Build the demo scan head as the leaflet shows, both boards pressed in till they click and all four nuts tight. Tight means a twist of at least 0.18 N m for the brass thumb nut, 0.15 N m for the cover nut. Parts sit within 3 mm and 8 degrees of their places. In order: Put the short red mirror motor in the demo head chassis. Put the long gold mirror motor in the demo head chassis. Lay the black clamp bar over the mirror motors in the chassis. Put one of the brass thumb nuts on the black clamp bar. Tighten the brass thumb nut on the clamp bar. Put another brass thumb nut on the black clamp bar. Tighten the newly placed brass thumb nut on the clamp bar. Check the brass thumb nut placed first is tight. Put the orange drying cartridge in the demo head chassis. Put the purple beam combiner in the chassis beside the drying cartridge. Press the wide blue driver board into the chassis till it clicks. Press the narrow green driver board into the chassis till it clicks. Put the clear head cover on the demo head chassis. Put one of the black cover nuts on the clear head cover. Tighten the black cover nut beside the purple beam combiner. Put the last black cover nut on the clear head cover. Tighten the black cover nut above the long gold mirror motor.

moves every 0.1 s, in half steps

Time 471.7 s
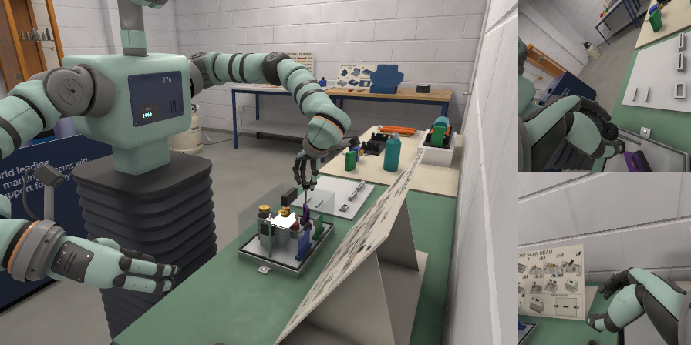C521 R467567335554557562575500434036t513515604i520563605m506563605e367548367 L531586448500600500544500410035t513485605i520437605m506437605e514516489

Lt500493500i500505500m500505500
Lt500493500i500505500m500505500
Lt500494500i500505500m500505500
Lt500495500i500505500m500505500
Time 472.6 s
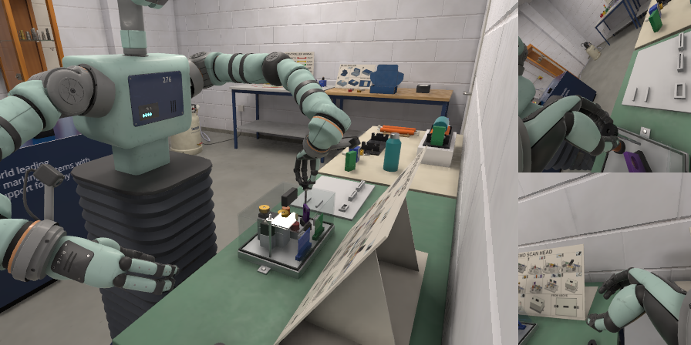C521 R468567335554557561575500434036t513515604i520563605m506563605e367548367 L531586448500600500544500410018t513476604i520446605m505445605e514516489

L497496503500514500500t502477492i498510497m500509497
L497496503499552498500t502477491i498511496m500510496e496488495
L497496503499586498500t502476491
L496496501499600498500t502474490i498513495m499512495
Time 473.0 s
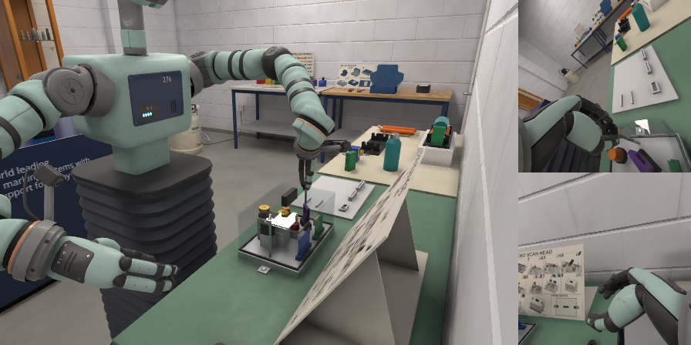C521 R468567335554557562575500434036t513515604i520563605m506563605e367548367 L531586448500600499499499400017t513475604i520445605m505445605e514512489

L496496501500602500500t502472488i498514495m499513495
L497496503500602500500t502472488i498515495
L495496504500602500500
L496496506500600500500m500513494
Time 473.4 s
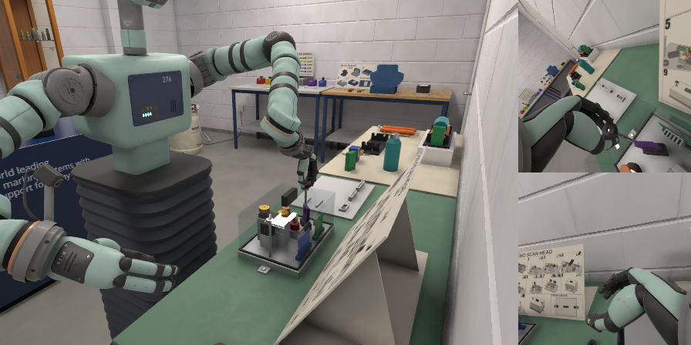C521 R468567335554557562575500434036t513515604i520563605m506563605e367548367 L531586448500600500436500423017t514474604i521445605m504445605e515502493

L498496505500600500500
L498496505500602500500e521472552
L498496507500602500500
L498496507498602501500
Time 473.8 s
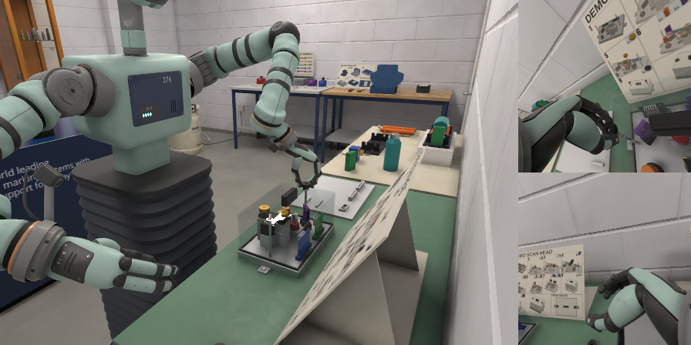C521 R468567335554557562575500434036t513515604i520563605m506563605e367549367 L530586448500600500400500501016t514474604i521445606m504445605e519496504

L498496507498602501500
L498496507500600500500t501473488i497516494
L500496506500600500500
L500496506501602502500
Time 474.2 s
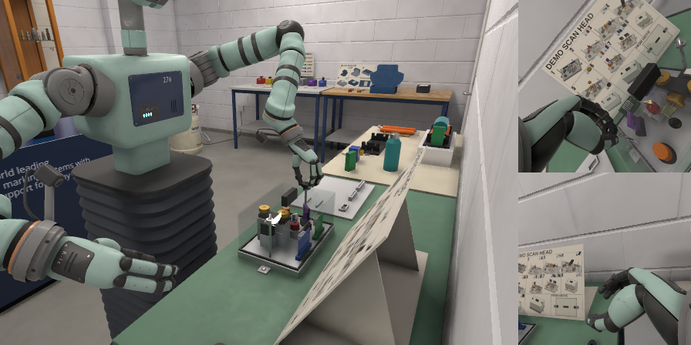C521 R468567335554557562575500434036t513515604i520563605m506563605e367549367 L530586449500600501429500570016t513474604i521445605m504445605e524494520

L501496508501602502500
L500498506499600503500e493476511
L501498504496598501500
L504496500496598500500t503475489i497517494m501515494e456450403
